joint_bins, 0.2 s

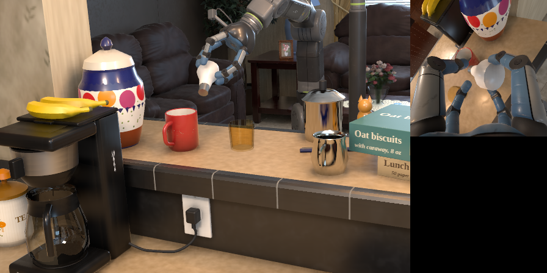R joints -83 3 -34 76 149 -62 27, 465 346 174, 75 14 -64, -55 -40 -73, 61, tips 0 -36 144, 40 -6 145, -6 41 145, -32 0 144. Camera 901 1871 456, -25 -93 -28, -96 28 -6

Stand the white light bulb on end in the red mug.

134 138 129 116 135 127 96 79 128 128 128 128 128 128 128 128 128 128 128 128
